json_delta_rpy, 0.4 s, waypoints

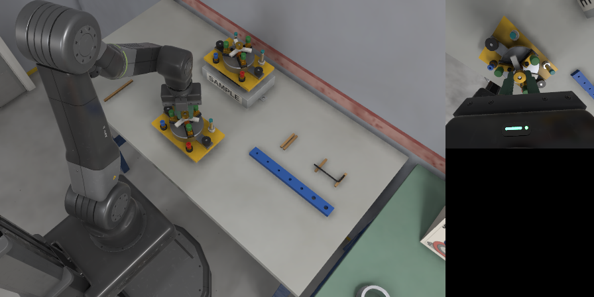R 416 82 130, 0 0 -100, 72 -69 0, 25. Base. Camera 34 -464 1068, 35 35 -87, 69 -72 -1

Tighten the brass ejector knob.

{"arm": {"position": {"x": 0.3, "y": -0.5, "z": 0.8}, "rotation": {"roll": 0.1, "pitch": -0.4, "yaw": -52.1}, "grip": 0.00}, "base": {"forward": -0.1, "left": 0.0, "turn_left": 0.0}}
